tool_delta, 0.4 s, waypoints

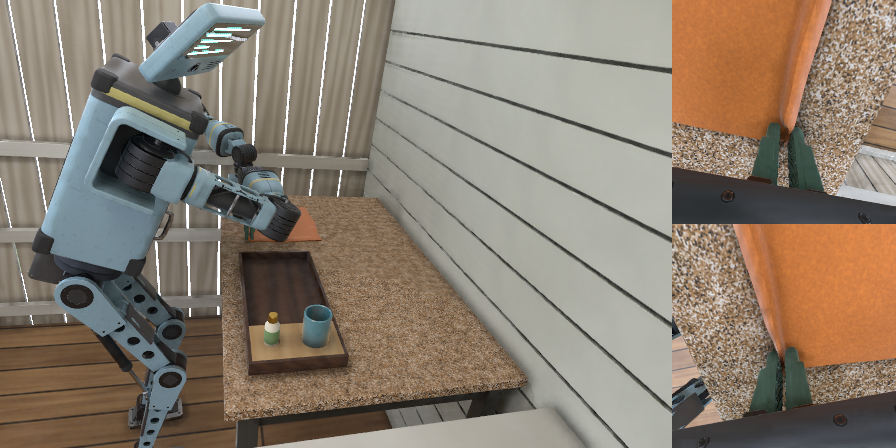R -208 683 1277, 1 100 0, 96 -1 27, 5. L -277 684 1516, 0 100 0, -96 0 -27, 10. Base. Camera 699, 5 43 90, 99 -13 0

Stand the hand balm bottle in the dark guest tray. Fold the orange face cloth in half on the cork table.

R500501506501499500499 L498497506500500500495 B500500500
